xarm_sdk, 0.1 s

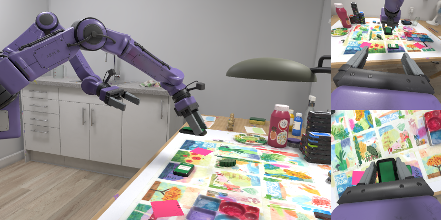R 697 -304 146, 35 -46 -82, -79 -61 0, 55. L 527 -46 200, 56 -77 -30, -82 -56 -9, 94. Camera 127 -1065 395, 48 86 -19, 88 -48 5
right.set_servo_cartesian([697.3, -303.7, 145.5, 179.9, -35.2, -52.1])
right.set_gripper_position(495)
left.set_servo_cartesian([526.8, -46.0, 200.1, -164.3, -71.7, -70.7])
left.set_gripper_position(850)

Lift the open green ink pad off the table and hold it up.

right.set_servo_cartesian([705.6, -243.8, 163.2, 180.1, -35.1, -44.6])
right.set_gripper_position(407)
left.set_servo_cartesian([558.3, -65.7, 168.6, -147.0, -80.6, -81.2])
